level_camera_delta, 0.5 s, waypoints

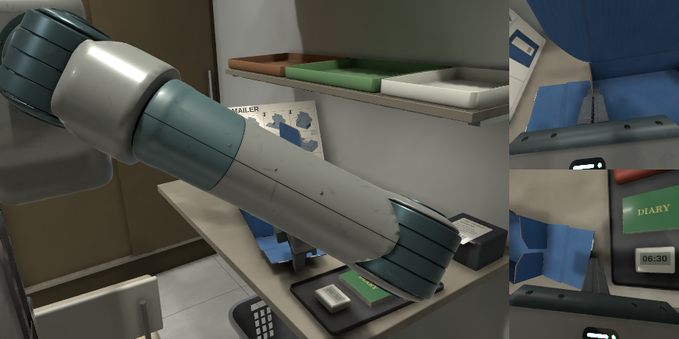R 78 553 816, 8 92 38, 24 35 -91, 0. L 19 561 1193, 74 66 10, 22 -10 -97, 2. Base. Camera 581, -2 35 94, 100 5 0

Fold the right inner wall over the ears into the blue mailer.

R496477519492501498500 L500505497510500504498
